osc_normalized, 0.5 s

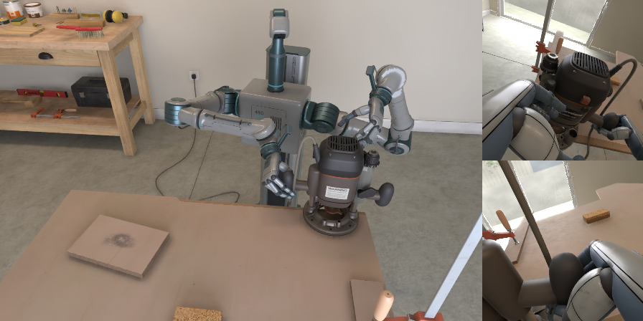R 496 203 852, 17 79 -59, 98 -21 0, 17, tips 16 24 121, 20 58 122, 1 55 124, -12 48 119, -28 50 106. L 329 318 993, 37 -72 -59, -81 -56 17, 67, tips 15 -6 122, 21 -88 123, 4 -88 123, -12 -89 120, -28 -90 104. Camera 1284 368 1564, -74 -31 -60, -38 93 -2

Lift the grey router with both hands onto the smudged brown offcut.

[0.000, 0.000, 0.000, 0.000, 0.000, 0.000, 0.94, 0.000, 0.000, 0.000, 0.000, 0.000, 0.000, 0.000, 0.000, 0.000, 0.000, 0.000, 0.000, 0.000, 0.000, 0.000, -0.004, 0.292, -0.117, 0.053, -0.161, 0.099, -0.60, 0.002, 0.025, 0.000, 0.002, -0.021, 0.000, 0.000, -0.024, 0.000, 0.000, -0.026, 0.000, 0.001, -0.014, -0.006]
